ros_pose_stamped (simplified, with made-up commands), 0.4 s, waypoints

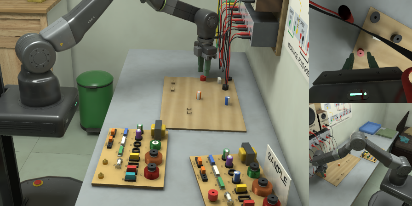R 668 310 50, 0 0 -100, 47 -88 0, 40. Base. Camera 565 -1333 735, -6 89 -46, 100 7 1
pose: {position: {x: 0.6681, y: 0.3100, z: 0.0499}, orientation: {x: 0.970, y: 0.244, z: 0.001, w: 0.000}}
gripper: {position: 0.0396}
base: {forward: 0.0000, left: 0.0000, turn_left: 0.000}

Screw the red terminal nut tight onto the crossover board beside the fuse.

pose: {position: {x: 0.6678, y: 0.3091, z: 0.0249}, orientation: {x: 0.972, y: 0.235, z: 0.000, w: 0.000}}
base: {forward: -0.0001, left: 0.0000, turn_left: 0.000}
